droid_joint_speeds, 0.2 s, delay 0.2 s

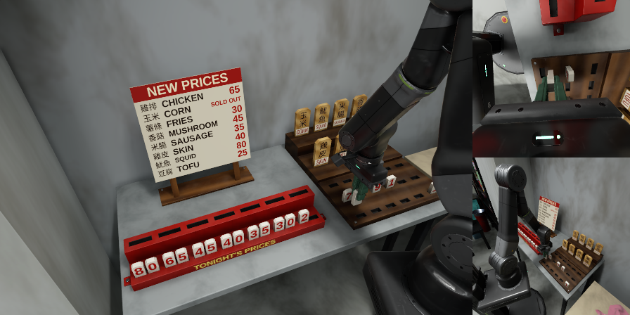R joints -34 29 123 -1 29 -77, 339 105 58, 0 -1 -100, 93 36 0, 11. Torso joints 490. Base. Camera -294 399 685, 79 5 -61, 3 -100 -5

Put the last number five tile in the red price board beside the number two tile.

[-0.55, 0.11, -0.18, 0.00, 0.08, 0.55, 1.00, 0.000, 0.000, 0.000, 0.00]
